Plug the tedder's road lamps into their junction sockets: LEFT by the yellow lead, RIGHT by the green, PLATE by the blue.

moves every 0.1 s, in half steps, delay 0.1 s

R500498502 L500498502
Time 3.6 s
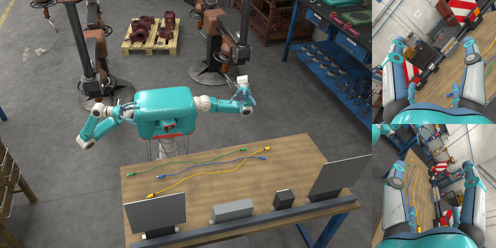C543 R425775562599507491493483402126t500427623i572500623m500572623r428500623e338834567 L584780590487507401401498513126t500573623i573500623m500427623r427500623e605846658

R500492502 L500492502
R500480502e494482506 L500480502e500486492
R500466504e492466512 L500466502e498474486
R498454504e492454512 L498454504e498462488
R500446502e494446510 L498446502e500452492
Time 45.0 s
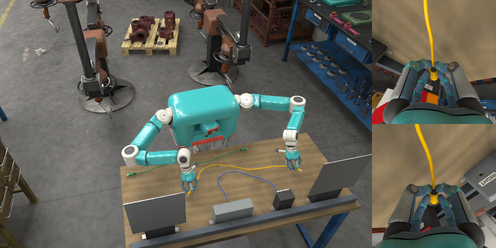C543 R510844481518593470528465410017t500488622i512500623m500518623r482500623e429802505 L661844517524592470487534593015t500509623i513500623m500481623r482500622e671795602

R608504509500468498500 L550504490515538480500
R608504509500468498500 L548504488515538482500
R608506507500468496500 L548504486515536482500
R608508507498468496500 L548506486515536482500
R606510505498466496500 L548510486514538484500
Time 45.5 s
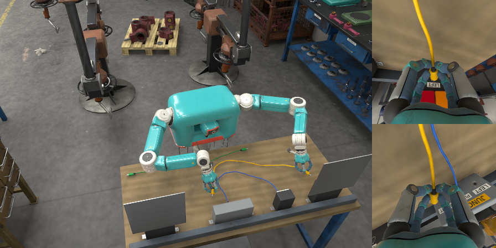C543 R540847483529593477553464423017t500488622i512500623m500518623r482500623e453806499 L675846514530592474524519595015t500509623i513500623m500481623r482500622e670796599

R606510503496466496500 L547512483514538484500
R602516501496468496500 L543516481514536484500
R594520497496470496500i486500492m500487494r514500494 L541518479514534486500
R568520492496476498500t500509495i484500491m500486493r515500493 L529518481510526490500
R538518489494484498500t500511494i483500490m500484492r517500492 L514516484506518492500
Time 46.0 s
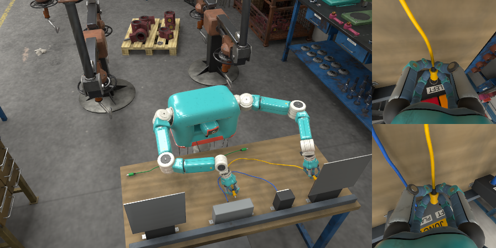C543 R566852482537591484571461442017t500488622i512500623m500518623r482500623e475809500 L686851509533592477554502584015t500509623i513500623m500481623r482500622e669798593

R514512492496492498500t500507497i487500494m500489495r512500495 L504510492
Ri488500494
L500498502500500500500
hold
hold
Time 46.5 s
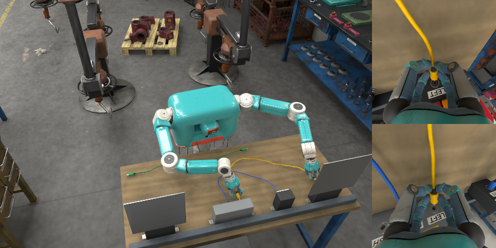C543 R568854481538591484573459445017t500488623i512500623m500518623r482500623e477810501 L687853507533591477558500582015t500509623i513500623m500481623r482500622e668799592

R500496502 L500496504
R500496500 L502496500
R502496490 L504496492500502500500
R505496480502500502500 L504496484502502500500
R505496478e512490502 L505496482
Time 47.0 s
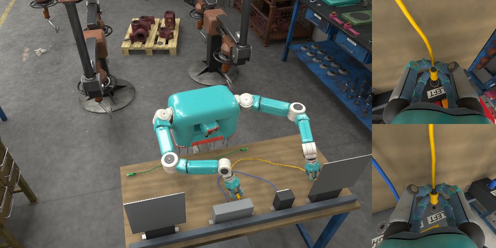C543 R569854478538591484573460445017t500488623i512500623m500518623r482500623e478810501 L688853506533592477558499581015t500509623i513500623m500481623r482500622e668800590

R503496480e510490500 L504496484
R502498484 L504496488500502500500
R502498486 L502498490
R502496488 L502498490
R502498492 L502500492
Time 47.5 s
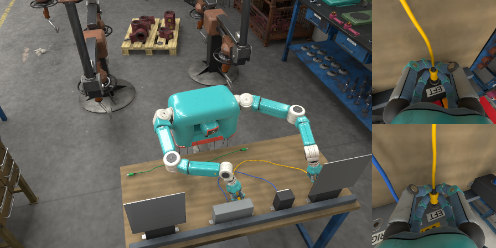C543 R569854474538591485573461445017t500488623i512500623m500518623r482500623e480808501 L689853502533592477559499581015t500509623i513500623m500481623r482500622e666801586

R502500494 L502500492
R502500492 L502498490
R502498490 L500498488t500491495i488500494m500513494r511500495
R502498490 L500498488t500490494i486500492m500515493r512500494
R500498492t500508496i486500493m500488495r513500494 Lt500489493i484500491m500517492r514500493
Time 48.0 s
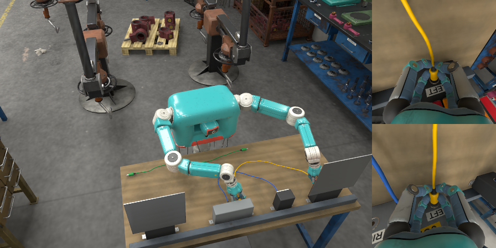C543 R570854472538591485573461445017t500488623i512500623m500518623r482500623e482808502 L690853500533592478559499581015t500510623i513500623m500481623r482500622e665801583

Rt500509495i485500492m500487494r515500493 L500498494t500488493r515500493
R500498496500500500500t500510494i483500490m500485493r516500492 Li484500491
Rt500511494m500484492r517500492
R500498494t500515491i477500485m500478488r523500487 L500498494t500484490i478500486m500523487r520500488
R500498490498500500500t500520487i470500477m500471481r530500480 L500498490496500500500t500479486i471500479m500530480r528500482
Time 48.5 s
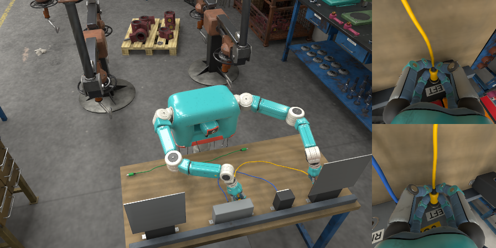C543 R570854471538591485574461445017t500488622i511500623m500518623r482500623e482808502 L690853499533592478559499581015t500509623i512500622m500481623r482500622e665802582

R500498486494502500500 L502500486t500479485m500531479r528500481
R501500480494502498500i470500477 L503500482494502500500
R501500478494502498500r530500480 L505500478492502500500i471500479m500531480
R501500474494504498500 L505500474492502498500
R501500470494504500500 L505502474494502498500
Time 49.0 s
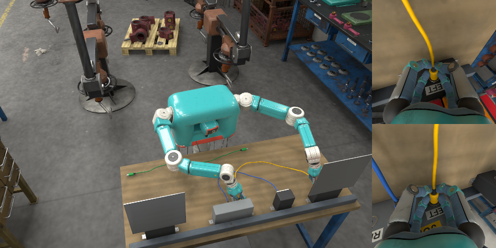C543 R571855470538591482573458446016t500489622i511500623m500518622r482500623e482809502 L690853498533591474560501580014t500509622i512500622m500481623r482500622e665802583

R499500466 L505502472
R499500466496502500500 L505500468
hold
hold
R499500468496504498500 L505500470496500500500
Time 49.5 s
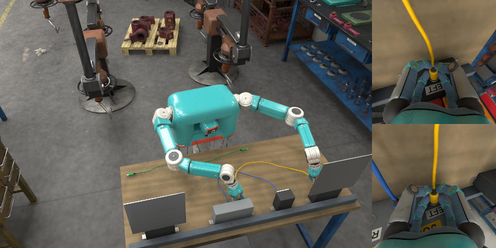C543 R571855469538590481573458447016t500489622i511500623m500518622r482500623e483809502 L690853498533591474560501580014t500508622i512500622m500481623r483500622e664803582

R499500468494504498500 L503500470498500500500
R499502468 L503500470498500500500
R499502468494504500500 L503500472498500500500
hold
hold
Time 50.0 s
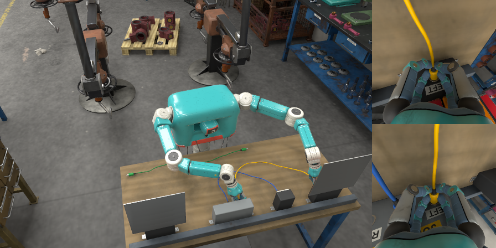C543 R571855469539590478573456447016t500489622i511500623m500518622r482500623e483809502 L690853498533591475559500581014t500509622i512500622m500481623r483500622e664803581

R498500484i471500478 L500498488t500480486i472500480r528500482e504492504
R498498500t500509494i482500488m500481489r519500489 L500498500t500491493i483500489m500520488r518500490e509490518
R498498502t500488500i508500498m500503498r497500498 L500498504t500513500i508500499m500498498r496500499e508494512
R500498502t500476502i527500501m500520501r480500501 Lt500527501i526500501m500481500r480500501
Rt500475502i530500501m500523501r477500501 Lt500527501i529500501m500477500r476500501
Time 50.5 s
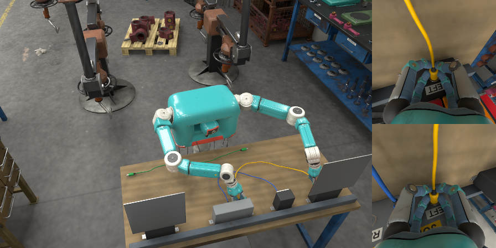C543 R571855469538589477572455447028t500480622i516500621m500521622r479500622e481809502 L690853498533591474559501581026t500518622i517500621m500479622r479500622e665801583

R496494504t500479501i527500501m500523501r476500501 L498494504t500523501i526500501m500477501r477500501
R484486509500502500500t500490500i512500500m500515500r488500500 L488484512498496502500t500510500i512500500m500489500r486500500
R468478513502508500500m500511500r492500500 L475474521496490506500i504500500m500497500r489500500
R437470520502516500500m500507500r498500500 L453468537490480512500m500501500
R411466525502524502500i499500500m500501500r501500500 L436466548484468515500i499500500r500500501
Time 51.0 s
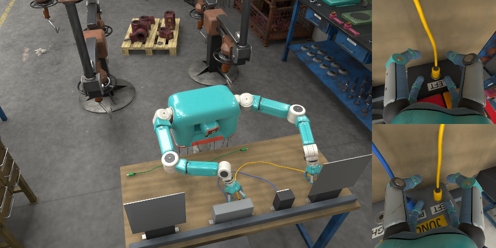C543 R564851472537590475569456442070t500460623i540500623m500544623r459500623e473807500 L684849502531591473552508585067t500540623i541500623m500459623r457500623e668799589

R393468521504530502500m500497500e410484489 L431466546481462517500r503500500
R392474513504532500500m500496500r501500500e408484495 L429472536483462521500
R392478507504534502500e412486501 L433480532485460522500
R394480507504534502500m500498500e414488507 L435482530483460521500
R392482505504534500500 L435484528483460521500r501500500
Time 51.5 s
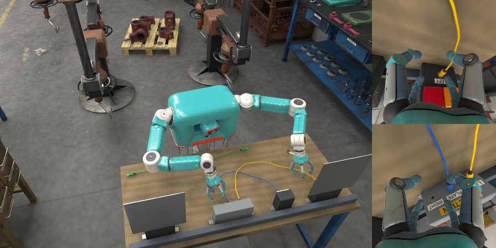C543 R534845475527591468549459423067t500460623i540500623m500541623r460500623e449803499 L665843512526591468515529594067t500540623i540500623m500460623r460500623e670796598

R390484503502534500500 L433486526485460524500
R390488499502534500500 L435488522487460524500e500494504
R392490499502534500500 L437490522487460524500
R392490497502534498500 L437492520489460524500
R390492495500534498500 L437494520489460524500
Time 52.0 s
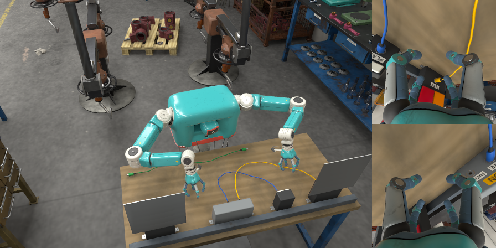C543 R507842475517591463524460411067t500460623i540500623m500540623r460500623e429801505 L649841517520591464477540589067t500540623i540500623m500460623r460500623e671795600

R390496493500534498500 L435496518489460524500
R392498493500534498500e426476552 L437498516491460524500
R392500491500536498500e430470556 L438498514491458524500
R390504489498536496500 L438500512493458524500
R390506487498534496500 L438502510493460524500
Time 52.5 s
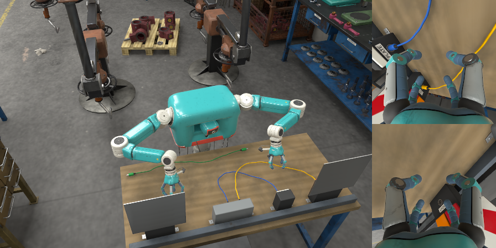C543 R474842472505591459489459409067t500460623i540500623m500540623r460500623e404794522 L630841521514592462434537566067t500540623i540500623m500460623r460500623e669799595

R392506485498534496500 L440504510493460524500
R398508485498534496500 L442506508495460522500
R408510485498530496500 L448506506497464520500
R430508488498522498500 L460504503498474516500
R456504493498514498500 L476502503498482510500
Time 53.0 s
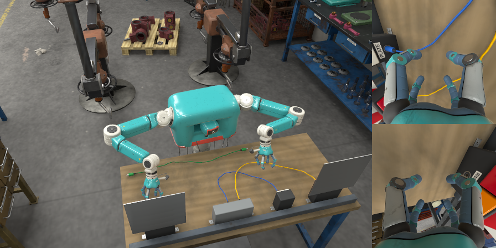C543 R448845468496590457463459417067t500460623i540500623m500540623r460500623e394788536 L615843522509592462411524538067t500540623i540500623m500460623r460500623e666805586

R480500497 L490500504
L496498502500498502500
hold
hold
B499500500
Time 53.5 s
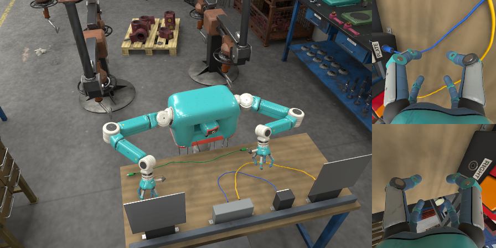C543 R445845467496590457460459418067t500460623i540500623m500540623r460500623e393787537 L613843522508592462409522534067t500540623i540500623m500460623r460500623e666806585

B493500499
L500498502 B483500496
B471500493
B460500489
B451501486
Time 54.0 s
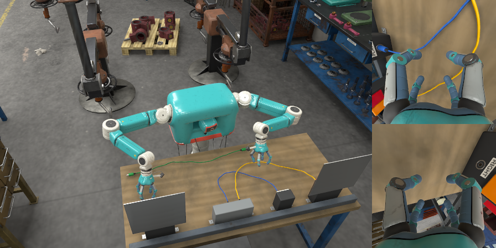C543 R442846477495590457460459418067t500460623i540500623m500540623r460500623e391787545 L610843530508592462409522535067t500540623i540500623m500460623r460500623e664806592

B444501483
B439500484
B436500483
R500496504 B437500481
B441500481
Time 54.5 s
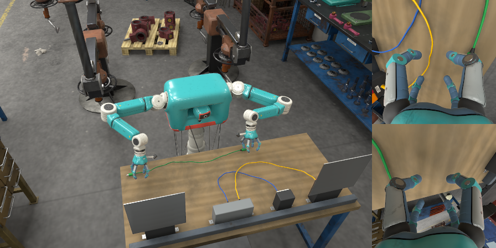C543 R428845512493590457456459420067t500460623i540500623m500540623r460500623e381787581 L599843558506592462411523539067t500540623i540500623m500460623r460500623e655806616

B448499481
B456499481
B465499481
B477499483
B490499486
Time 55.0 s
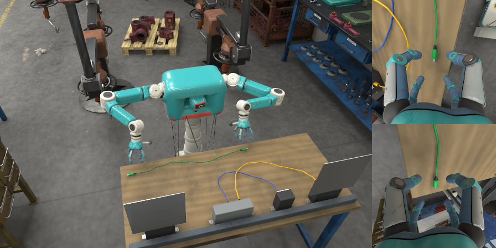C543 R418845540492590457454458422067t500460623i540500623m500540623r460500623e373787613 L591843580505592461412523542067t500540623i540500623m500460623r460500623e648806638

hold
hold
hold
hold
hold
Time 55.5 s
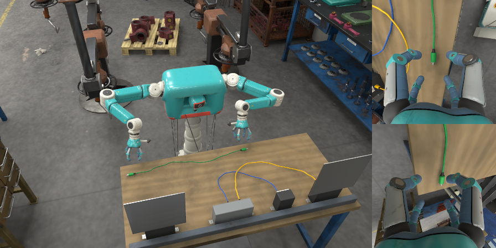C543 R416845542491590457452458422067t500460623i540500623m500540623r460500623e372787617 L589843579504592461413523544067t500540623i540500623m500460623r460500623e647806636

hold
hold
hold
hold
R498500490506500500500t500504500i497500500m500497500r503500500 L500502494508500498500t500497500i497500500m500503500r503500500 B500500500
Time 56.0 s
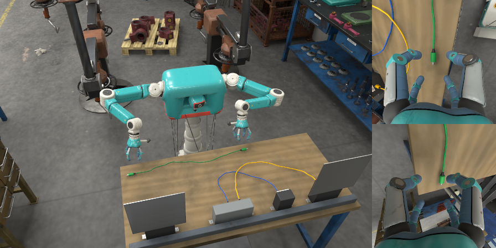C543 R416845542491590457452459422067t500460623i540500623m500540623r460500623e372787616 L589843579504592461413523544067t500540623i540500623m500460623r460500623e647806636

R499506476516500500500t500512500i488500500m500488500r512500500 L500506486516500497500t500488500i489500500m500511500r512500500
R499510462524502503500t500512500 L501512478524498495500t500488500i488500500m500512500
R499514454530502503500t500506500i489500500m500489500r511500500 L501516474530498493500t500492500i489500500m500511500r511500500
R501516452534502503500t500505500i495500500m500495500r505500500 L501518474534500493500t500494498i491500498m500509498r509500498
R501520454534502503500t500504499i497500499m500497499r503500499 L501522474534500491500t500498500i498500500m500502500r503500500
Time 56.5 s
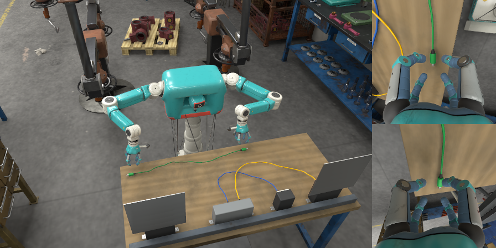C543 R416849532489597480452477415044t500471624i528500623m500528623r472500623e380796601 L589847574509598485413515547042t500528623i527500623m500472623r473500623e640807626

R501530458530500503500t500510497i490500496m500489496r511500496 L501532476532500493500t500494498i493500498m500507498r507500498e463498457
R499540464524500503500t500501500i499500500m500499500r501500500 L501542480526500495500t500488496i484500494m500516494r516500494e467498465
R499546480514502502500 L500548490514500496500t500498500i497500500m500503500r503500500e481508481
R498544496m500504502 L500548498t500504502i505500502m500496502r495500502
R498534504 L500536504
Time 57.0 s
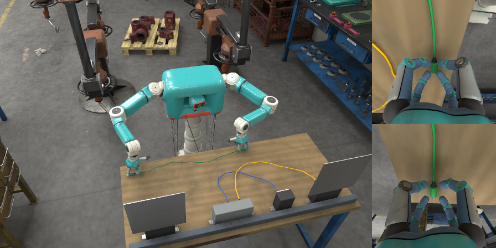C543 R416861524487599498452492413038t500475623i525500623m500526623r475500623e391804590 L590860570513599504414509550029t500522622i520500621m500480621r481500621e633808618

R500518502t500499500 L500518502m500494502
R500508500 L498508502
hold
hold
Lt500501500
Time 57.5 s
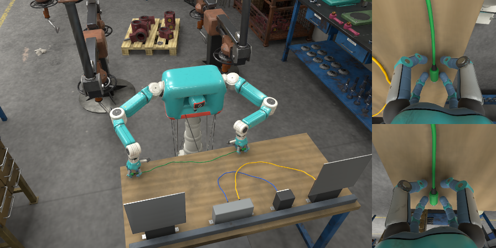C543 R416864524487599498451492413039t500474623i526500623m500526623r474500623e391805590 L590863570513599504414509550038t500526623i526500623m500474623r474500623e633810619

R500498502
hold
L502496502t500501500
hold
hold
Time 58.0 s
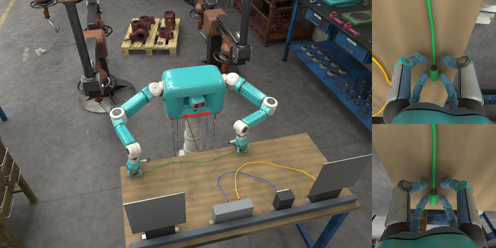C543 R416864524487599498451492413039t500474623i526500623m500526623r474500623e391805590 L590863570513599504414510550039t500527623i526500623m500474623r474500623e634810619

hold
Rt500505500i496500500m500495500r504500500 L500498502500498500500t500495500i496500500m500504500r505500500
L500498502500496500500
R502498502498500504500t500505500i495500500r505500500 L498498502502496496500i496500500m500505500r505500500
R502498502498500508500t500505500i495500500m500495500r505500500 L498498502502498492500t500495500i496500500m500505500r505500500
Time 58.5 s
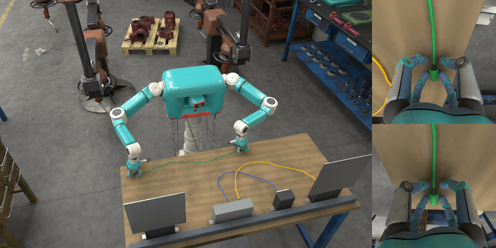C543 R416864524486599497451491413030t500478623i523500623m500522623r477500623e391805590 L590863570514599505413510548032t500522623i523500623m500477623r478500623e633810618

R500498502498500508500t500505500i495500500m500495500r505500500 L498498500502500492500t500495500i496500500m500505500r505500500
R500500502498500508500t500505500i495500500m500495500r505500500 L498498500502500492500i496500500m500502500r503500500
R500500502496500510500t500505500i495500500m500500499r499500500 L498498502502500492500t500495500i496500500m500500499r500500499
R502500502498500510500t500505500i495500500m500501499 L498500502502500492500t500496500i496500500m500499499
R500500502498500508500t500504500i495500500r499500499 L500500502502500492500t500496500i496500500e492492492
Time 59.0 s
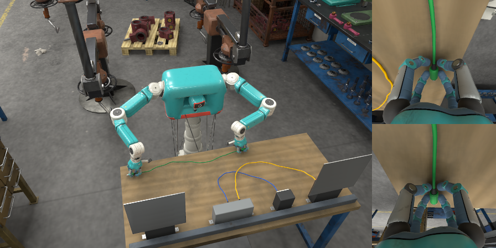C543 R416864525478597495453485413022t500486623i516500623m500521623r479500624e392805589 L590863570521597507414516548024t500515623i518500623m500478623r479500623e630810616

R500500502t500504500i495500500 Lt500496500i496500500e496484494
R498500502500500502500t500499500i498500500 L500500502500500498500t500496500i496500500
Rt500504498i494500497m500493498r507500498 Lt500496500i496500500
Rt500508496i488500494m500487495r514500495 Lt500499499i497500499m500504499r503500499
Rt500512494i484500491m500483492r518500492 Lt500494496i491500495m500511496r510500496
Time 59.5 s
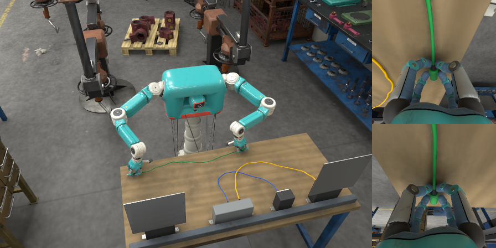C543 R416864525476597495453483413019t500488623i513500623m500520623r480500623e392805589 L590863570524597507414517548021t500511623i514500623m500478623r479500623e630807615

Rt500511494 Lt500490494i485500492m500517493r516500493
R500496502500498500500 L498496500500502500500t500489494i484500491m500517492r516500492
R506482502500492500500 L492480498500510502500t500491496i487500494m500513495r513500495e498484496
R512462504498482498500t500508495i487500493m500487494r513500494 L482462495498518504500t500493497i490500495m500510496r510500496e494472492
R520446507492470496500t500506497i490500495m500490496r510500496 L464450491490528508500
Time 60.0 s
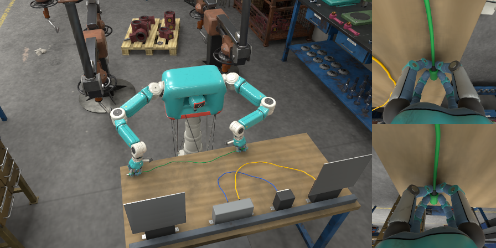C543 R417861525477597493459483410016t500489622i512500622m500519622r482500622e391803590 L588859569523597505417516554017t500511622i513500622m500480623r482500622e629804614

R528440507488460496500 L448444484484540513500
R530446507486456496500t500507497 L441448480480544515500
R530454505484454496500 L439456478478544513500
R530464503484454498500 L437464476476544511500
R530468503486454502500 L435470474476544511500
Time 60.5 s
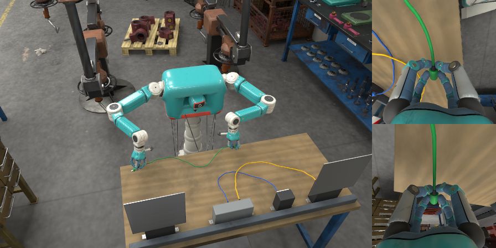C543 R426848525488595472497472404016t500489623i512500623m500519622r482500622e385797595 L572847562508598480442521579017t500511623i513500622m500480623r482500622e627800612

R530474503488452506500 L433476474476546509500
R532478503488452508500 L431478472478546507500
R532484503492454510500e498492502 L427482472480546503500
R532490501498454512500e506494492 L423488470482548501500
R532498501504454514500e515498482 L421494468486550500500
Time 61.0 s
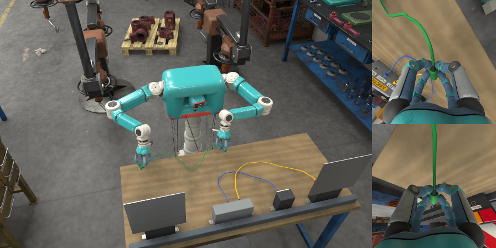C543 R434843525495592461537465414016t500489623i512500623m500519622r482500622e384796596 L554843554492592463475535591017t500511623i513500622m500480623r482500622e622801608

R532504501507456516500e519502481 L421500466488550496500
R530510499509456518500e525504475 L423506466490550494500
R530518497511456518500 L427514466494550494500
R526528495511458518500 L437526466496548494500
R522534491511462516500 L449532468496544492500
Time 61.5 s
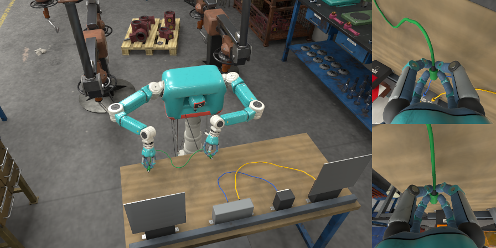C543 R442847525496594467574480436016t500489623i512500623m500519622r482500622e389796591 L533845544478590463521542589017t500511623i513500622m500480623r482500622e608802601

R514532492508472510500 L469532479496532494500
R506524494504482506500 L486526490496520496500
R502512498 L498514496498510498500
hold
R500498502 L500498502
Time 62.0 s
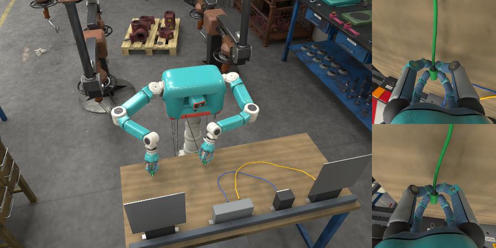C543 R445854523495596471586489450016t500489623i512500623m500519622r482500622e394800587 L527853539474590466541542581017t500511623i513500622m500480623r482500622e600806599

R500498502500500500500
hold
hold
hold
hold
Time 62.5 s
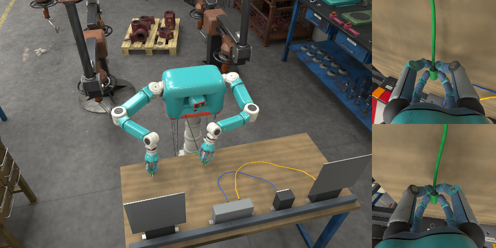C543 R445854523495596471586489450016t500489623i512500623m500519622r482500622e394800587 L527853539474590466541542581017t500511623i513500622m500480623r482500622e600806599

hold
hold
hold
B506500500
B518500500
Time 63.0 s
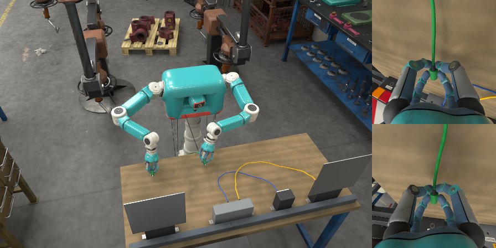C543 R445854523495596471586489450016t500489623i512500623m500519622r482500622e394800587 L527852539474590466541542581017t500511623i513500622m500480623r482500622e600806599

B530500500
R500502494 L500502494500500500500 B540500500
B549500500
B556500500
B561500500
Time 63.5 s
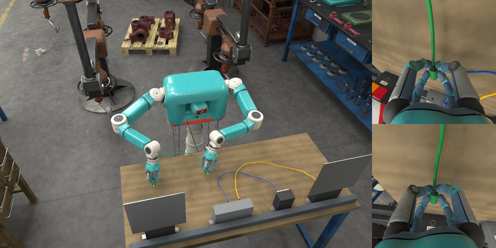C543 R448854502495596471586489450016t500489623i512500623m500519622r482500622e397800569 L531852519474590466541543581017t500511623i513500622m500480623r482500622e603806581

B563500500
B562500500
B559500500
L500496504 B553500501
B545500501
